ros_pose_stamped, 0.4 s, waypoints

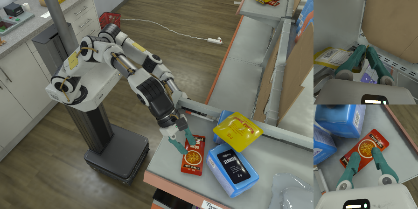R 675 -317 394, 68 -21 -71, -30 -95 0, 24. L 744 -23 96, 89 -6 -44, 44 -3 90, 1. Camera 743 -625 961, -30 56 -77, 90 43 -4
right_pose: {position: {x: 0.6751, y: -0.3170, z: 0.3940}, orientation: {x: 0.913, y: -0.140, z: 0.378, w: 0.056}}
right_gripper: {position: 0.0238}
left_pose: {position: {x: 0.7438, y: -0.0234, z: 0.0961}, orientation: {x: 0.621, y: 0.579, z: 0.360, w: 0.386}}
left_gripper: {position: 0.0008}

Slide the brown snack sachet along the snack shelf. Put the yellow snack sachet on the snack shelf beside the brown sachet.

left_pose: {position: {x: 0.7107, y: -0.0281, z: 0.0434}, orientation: {x: 0.630, y: 0.599, z: 0.338, w: 0.359}}
left_gripper: {position: 0.0001}
